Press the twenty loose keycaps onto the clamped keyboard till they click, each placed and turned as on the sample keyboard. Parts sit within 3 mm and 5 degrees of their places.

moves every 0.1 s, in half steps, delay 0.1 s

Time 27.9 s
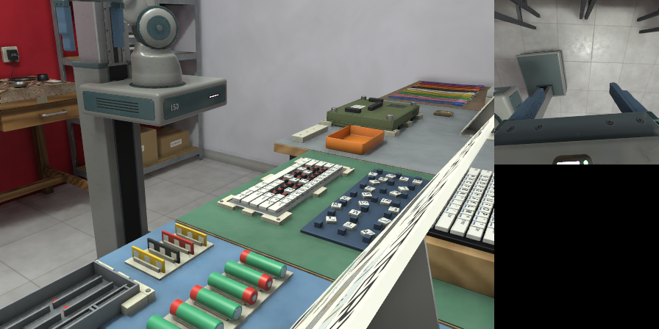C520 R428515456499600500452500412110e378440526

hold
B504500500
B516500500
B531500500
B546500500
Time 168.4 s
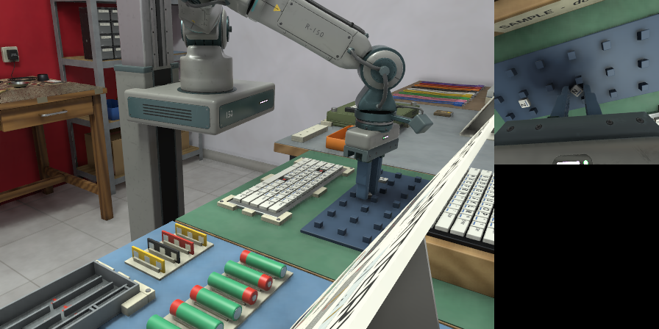C520 R557577427500600500429500430023e480481448

R475466512500510500500
R448472523500524500500
R416482539500538500500
R394492550500550500500
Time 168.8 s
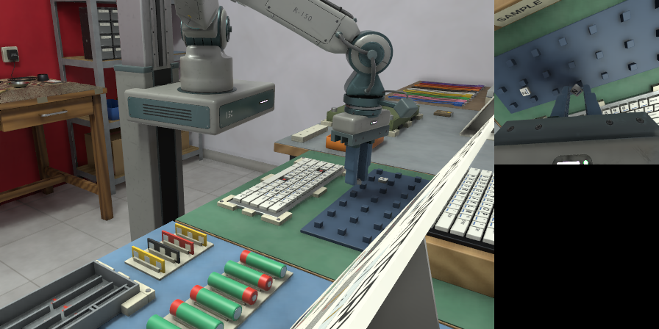C520 R547571432500600500419500442023e472472451

R383500558501556501500
R386504556503554500500
R404514547503544500500
R431522534501534501500
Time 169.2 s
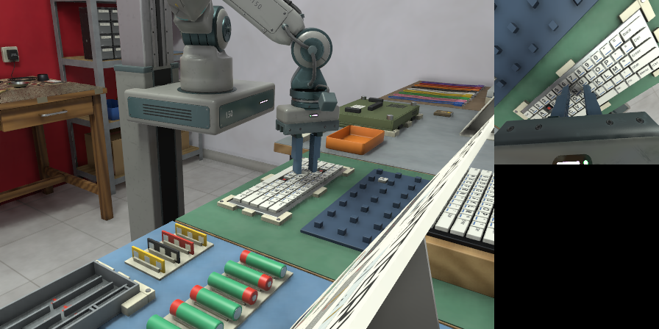C520 R525572443500600500403500475023e456461458

R465516518501518501500
R487506506500506500500
hold
hold
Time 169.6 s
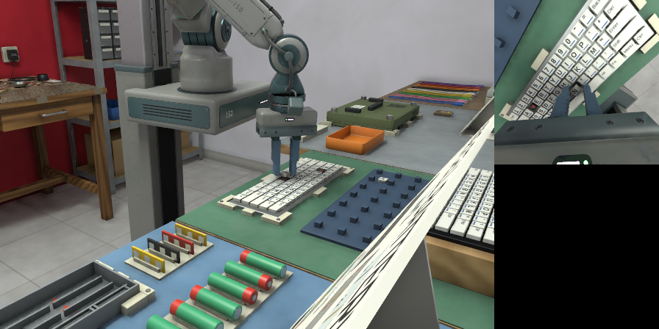C520 R520574445500600500401500483023e454459460

R501504499500502500490
R501508499500504500490
R503510500500502500490
R501510501
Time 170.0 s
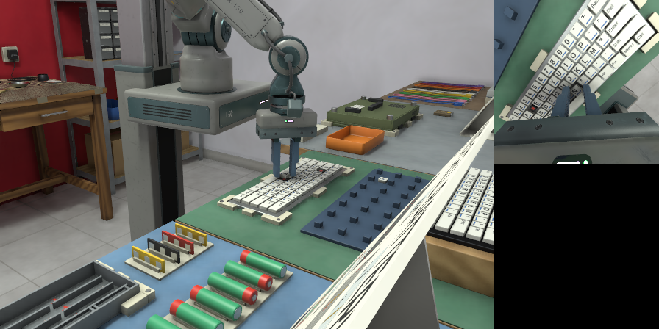C520 R520575445500600500401500485022e454460459

R500508500
R499504499500500500510
R500500500500500500505
hold
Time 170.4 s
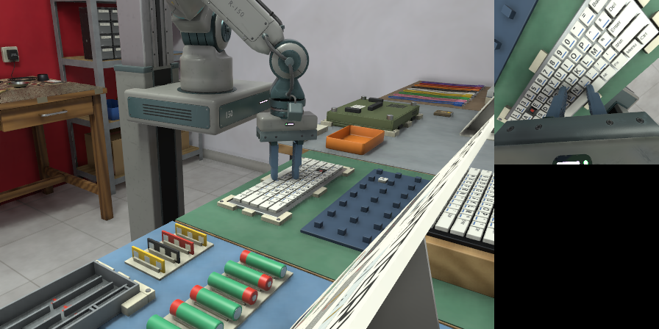C520 R520576445500600500401500485027e455461459

R500494500
R500490500
R500492500
R500498500500500500473
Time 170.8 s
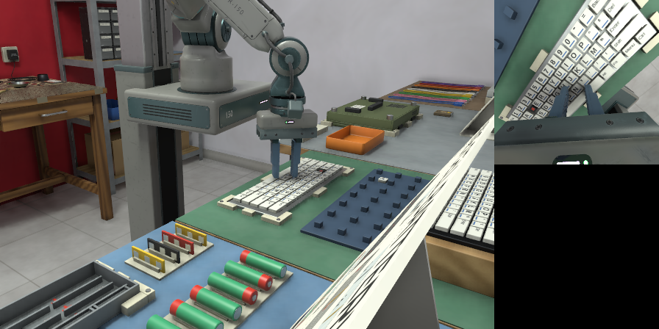C520 R520575445500600500401500485027e454460459

hold
hold
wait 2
R500506500
R500514500
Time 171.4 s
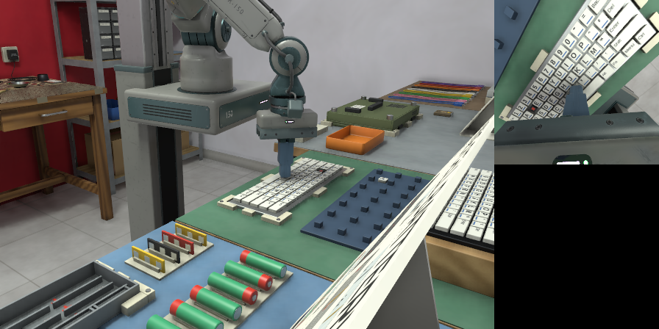C520 R520576445500600500401500485000e454460459

R500516500
R500516500
hold
hold
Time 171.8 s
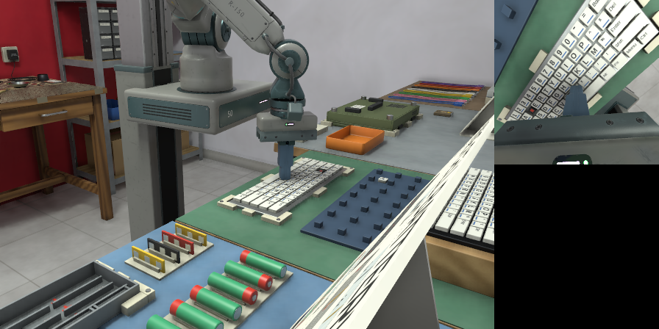C520 R520577445500600500401500485000e455461458

R500496500
R504480499500498500524
R524470500500490500500
R551472502500478500500
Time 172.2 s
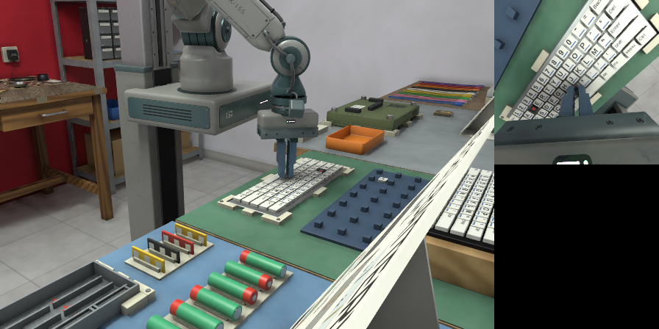C520 R522573445500600500402500482024e455460459

R585482504500464500500
R609492506500452500500
R621498508500446500500
R624502508500446500500
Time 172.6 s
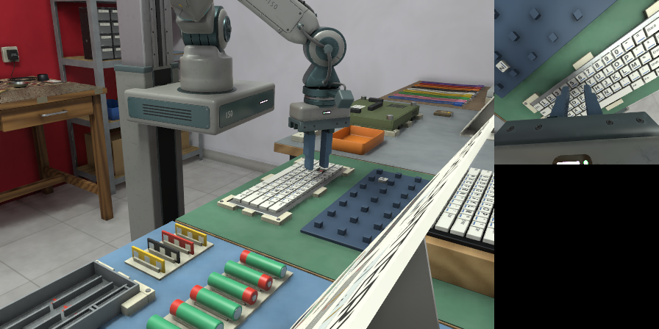C520 R542571446500600500412500453024e469465454

R623506507499448499500
R619510505499448499500
R597516506500456500500
R571520506500470500500
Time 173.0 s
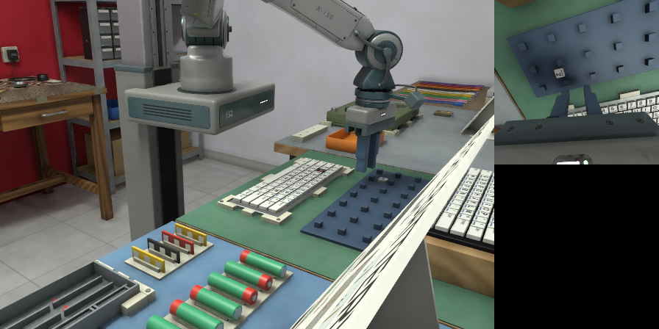C520 R568574447499600501436500423024e488475451

R537514502499484499500
hold
hold
hold
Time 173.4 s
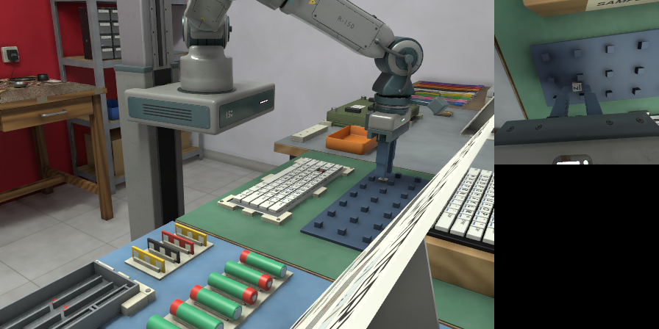C520 R571575447500600500440500420024e492478451

R500500500
hold
R500504500
R500510500
R500514500
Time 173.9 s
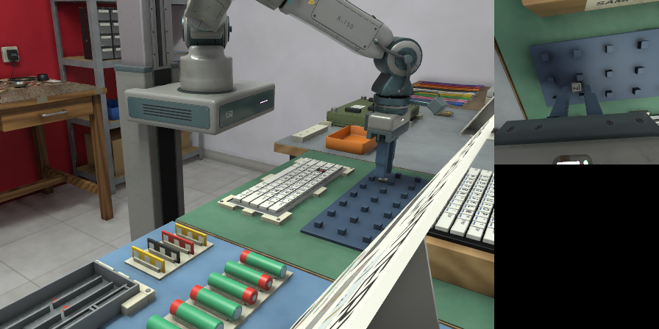C520 R571576447500600500440500420024e492478450

R500514500
R500510500
hold
R500502500500500500497
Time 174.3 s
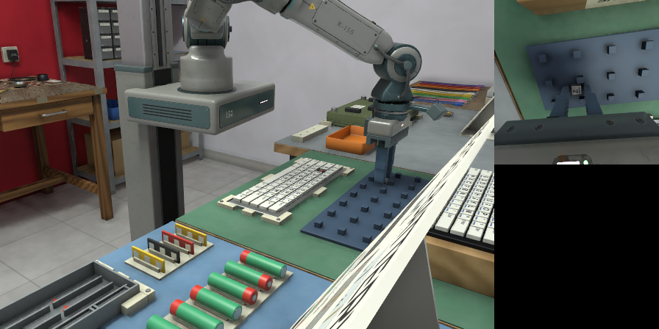C520 R571578447500600500440500420024e493479450

R499500501500500500496
hold
R500500500500500500497
hold
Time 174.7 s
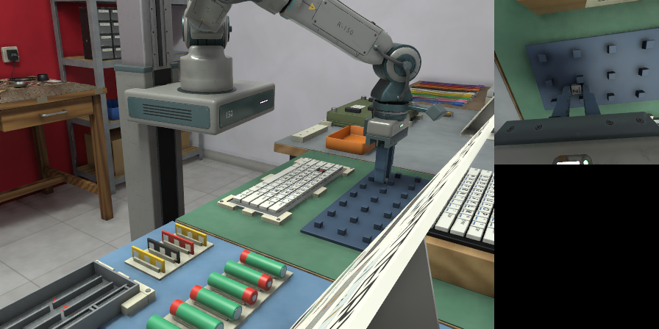C520 R571578447500600500440500420017e493479450

R500500500500500500497
hold
hold
R500492500
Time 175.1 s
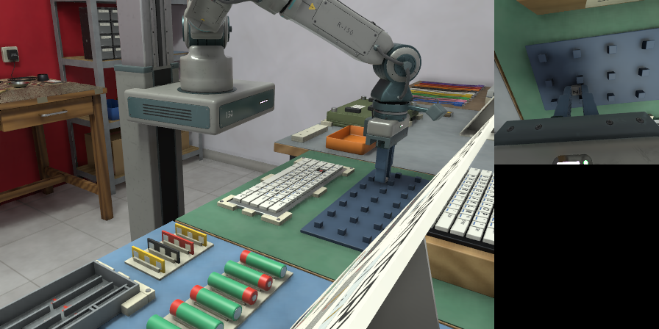C520 R571578447500600500440500420016e493479450

R500476500
R494468503500510500500
R483470505500526500500
R468480510501548501500
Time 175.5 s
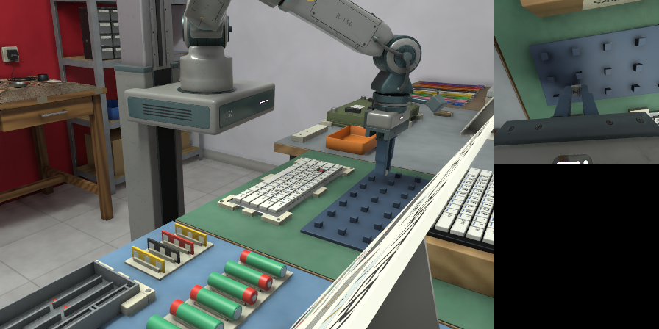C520 R569573448500600500434500425016e491475451

R453488516501568501500
R445494520500580500500
R442496520500584500500
R442498520503586500500
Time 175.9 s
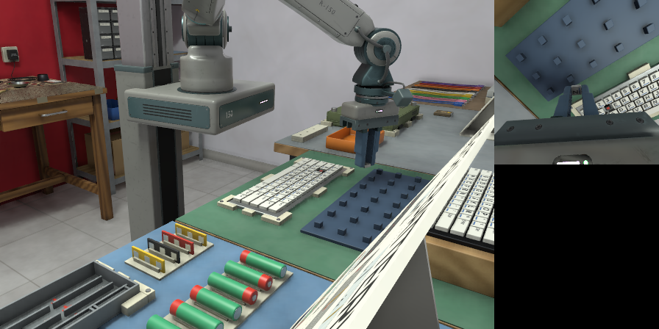C520 R559571452500600499405500470016e485466454

R442500520503586500500
R442502520501586501500
R442504520501586501500
R448510517500576500500e482468519
